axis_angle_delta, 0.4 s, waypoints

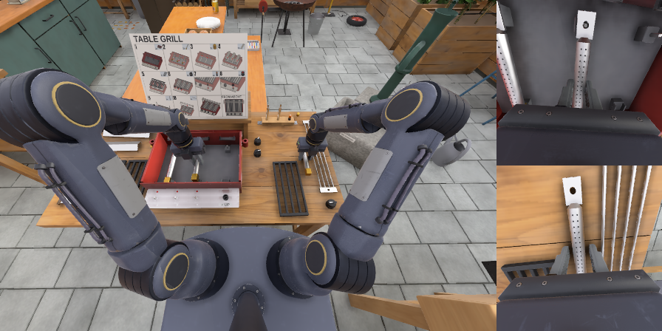R 496 -273 834, 0 0 -100, -1 -100 0, 36. L 441 201 894, -4 -14 -99, 1 -99 14, 20. Base. Camera 42 -1 1504, 53 -1 -85, -2 -100 0

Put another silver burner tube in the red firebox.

right position: 0.0 0.0 0.0
left position: 0.1 0.0 -1.0; rotation: 0.03 -0.95 -0.31 1.3; gripper: 0.0
